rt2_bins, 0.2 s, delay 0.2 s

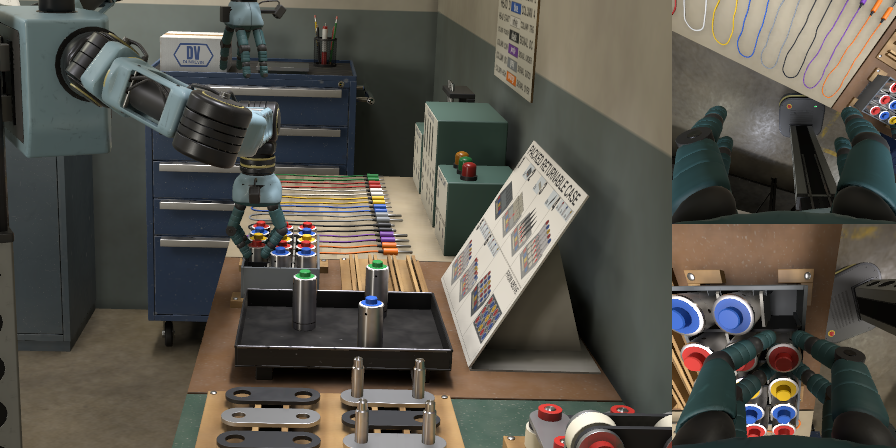R 325 -243 80, 0 0 -100, -90 43 0, 15, tips 19 -15 130, 19 16 131, -19 14 131, -19 -15 131. L 463 174 338, 0 0 -100, 0 -100 0, 112, tips 19 66 131, 19 -66 131, -19 -66 131, -19 66 131. Base. Camera -364 -1911 603, 43 86 -26, 90 -44 3

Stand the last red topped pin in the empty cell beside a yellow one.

0 129 126 158 128 128 128 178 127 127 129 128 130 128 128 130 128 128 127 128 128 128 128 128 128 128 0 128 128 128 128 128 128 128 128 128 128 128 128 128 128 128
